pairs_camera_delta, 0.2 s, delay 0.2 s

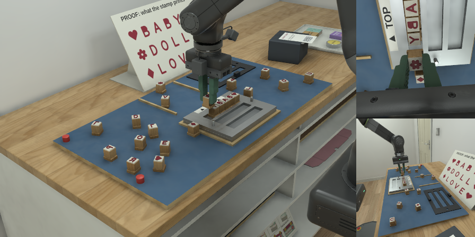R 77 -55 1151, 4 87 49, 74 30 -60, 19. Camera 604, -4 -87 -48

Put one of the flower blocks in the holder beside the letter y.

position x=+1 y=+24 z=+14 rotation rx=+0.0 ry=+0.0 rz=-0.1 grip=-19
